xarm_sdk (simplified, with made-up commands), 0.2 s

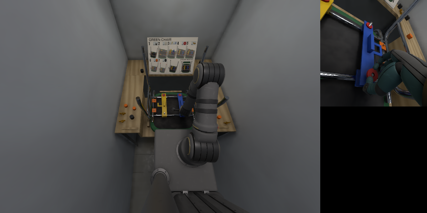R 370 -27 119, -9 8 -99, 85 -51 -12, 12, tips 14 22 91, 15 56 92, 5 37 55. Base. Head 0 62. Camera 4 159 913, 47 0 -88, 0 -100 0
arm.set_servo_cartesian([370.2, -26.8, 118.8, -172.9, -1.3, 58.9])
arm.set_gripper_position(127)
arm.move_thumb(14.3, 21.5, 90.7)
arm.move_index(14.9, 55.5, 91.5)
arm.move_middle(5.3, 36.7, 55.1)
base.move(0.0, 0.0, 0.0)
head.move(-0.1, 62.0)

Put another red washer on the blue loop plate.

arm.set_servo_cartesian([370.1, -26.9, 116.1, -172.9, -1.3, 59.0])
arm.set_gripper_position(0)
arm.move_thumb(14.4, 23.0, 89.4)
arm.move_index(15.5, 51.1, 90.0)
arm.move_middle(5.3, 36.7, 55.7)
base.move(-0.1, 0.0, 0.0)
